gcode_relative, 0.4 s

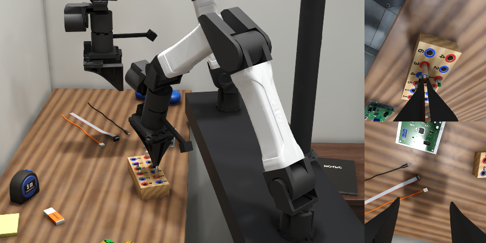R 359 -319 188, 1 1 -100, 1 100 1, 75. L 291 -57 78, 16 -28 -95, 86 52 0, 4. Camera 421 1232 784, -13 -90 -42, -99 15 0

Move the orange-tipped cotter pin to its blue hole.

T2 G91 G1 X9.6 Y-17.9 Z36.0 A-0.6 B-0.4 C-0.2 S0.0
